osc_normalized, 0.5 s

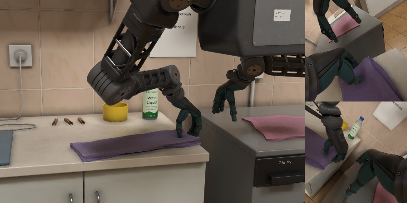R 347 -190 97, 2 0 -100, 100 -9 1, 95, tips 15 -8 124, 21 102 125, 4 102 125, -12 103 121. L 412 -80 17, 1 13 -99, 13 98 13, 35, tips 15 -22 125, 21 -73 126, 4 -70 125, -13 -69 122. Base. Camera -762 771 463, 83 -50 -22, -51 -86 3

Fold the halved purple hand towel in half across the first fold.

[0.000, 0.000, 0.000, 0.000, 0.000, 0.000, -0.99, 0.000, 0.000, 0.000, 0.000, 0.000, 0.000, 0.000, 0.000, 0.000, 0.000, 0.000, 0.000, -0.002, -0.002, -0.007, -0.002, 0.004, -0.003, 0.72, -0.001, -0.034, 0.003, 0.000, 0.000, 0.000, 0.000, 0.049, 0.001, 0.000, 0.055, 0.001, 0.000, 0.000, 0.000]
